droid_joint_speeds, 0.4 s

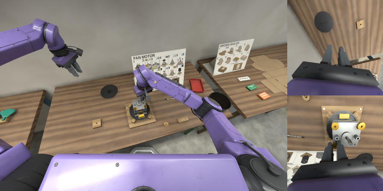R joints 58 15 116 98 8 138 173, 451 5 167, 0 1 -100, -44 90 0, 17. L joints 138 53 37 88 89 97 -115, 535 377 306, 0 -1 -100, -97 26 0, 23. Torso joints 832. Base. Head 0 57. Camera 120 1 714, 54 0 -84, 0 -100 0

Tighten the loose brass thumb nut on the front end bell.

[0.01, -0.02, -0.01, -0.03, 0.01, 0.01, -0.01, 0.66, 0.00, 0.00, 0.00, -0.01, 0.00, 0.00, -0.01, 0.76, 0.000, 0.000, 0.000, 0.000, 0.00, 0.00]
